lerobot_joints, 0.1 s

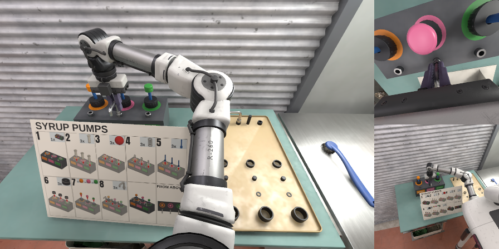R joints 13 104 -84 79 -77 98 68, 753 270 172, -1 0 -100, -2 -100 0, 11. Torso joints 671. Base. Camera 252 2 567, 72 2 -69, 2 -100 0
{"j1.pos": 13.2, "j2.pos": 103.5, "j3.pos": -84.5, "j4.pos": 79.1, "j5.pos": -76.9, "j6.pos": 98.0, "j7.pos": 68.4, "grip.pos": 10, "t1.pos": 671.1, "forward.pos": 0.0, "left.pos": 0.0, "turn_left.pos": 0.0}

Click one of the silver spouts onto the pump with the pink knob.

{"j1.pos": 12.9, "j2.pos": 103.6, "j3.pos": -84.7, "j4.pos": 78.8, "j5.pos": -76.9, "j6.pos": 98.3, "j7.pos": 68.4, "grip.pos": 25, "t1.pos": 671.2, "forward.pos": 0.0, "left.pos": 0.2, "turn_left.pos": 0.0}
